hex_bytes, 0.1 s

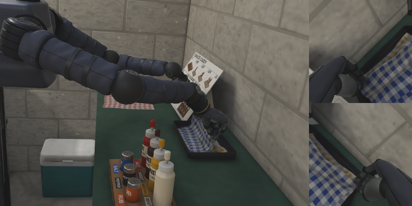R 268 521 1176, 11 99 4, 93 -12 34, 0, tips 15 46 121, 23 56 124, 6 51 123, -11 42 56, -22 42 51. L 235 522 1407, 12 99 -1, -99 12 7, 0, tips 14 -50 121, 21 -56 125, 4 -53 123, -13 -51 122, -28 -53 109. Base. Camera 605, 3 33 94, 100 -9 0

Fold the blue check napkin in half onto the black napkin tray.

7F182D8347E1806808FFF8008008008008008008008008008008008008008008007FE7DE832800800800FFF800800800800800800800800800800800800800800800800800800
